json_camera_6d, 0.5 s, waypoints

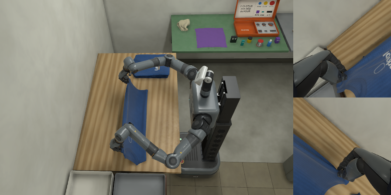R -166 -132 2041, 34 55 76, -94 18 30, 0, tips 16 37 124, 24 51 125, 6 51 125, -13 48 121. L -183 342 1705, 35 55 76, 94 -18 -31, 0, tips 16 -35 124, 24 -51 125, 6 -51 125, -13 -48 121. Base. Camera 1758, -5 -58 -81
{"right": {"position": [-0.166, -0.132, 2.041], "rotation": [-0.027, 0.817, -0.577, -0.938, 0.178, 0.297], "gripper": 0.000, "thumb": [0.016, 0.037, 0.124], "index": [0.024, 0.051, 0.125], "middle": [0.006, 0.051, 0.125], "ring": [-0.013, 0.048, 0.121]}, "left": {"position": [-0.183, 0.342, 1.705], "rotation": [0.037, -0.814, 0.579, 0.935, -0.176, -0.307], "gripper": 0.000, "thumb": [0.016, -0.035, 0.124], "index": [0.024, -0.051, 0.125], "middle": [0.006, -0.051, 0.125], "ring": [-0.013, -0.048, 0.121]}, "base": [0.000, 0.000, 0.000]}

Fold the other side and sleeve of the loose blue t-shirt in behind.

{"right": {"position": [-0.162, -0.123, 2.052], "rotation": [-0.027, 0.817, -0.576, -0.938, 0.178, 0.297], "gripper": 0.000, "thumb": [0.020, 0.068, 0.110], "index": [0.022, 0.032, 0.116], "middle": [0.006, 0.041, 0.120], "ring": [-0.012, 0.048, 0.121]}, "left": {"position": [-0.179, 0.351, 1.717], "rotation": [0.037, -0.814, 0.579, 0.935, -0.176, -0.307], "gripper": 0.000, "thumb": [0.020, -0.068, 0.110], "index": [0.022, -0.032, 0.116], "middle": [0.006, -0.041, 0.119], "ring": [-0.013, -0.048, 0.121]}, "base": [0.000, 0.000, 0.000]}
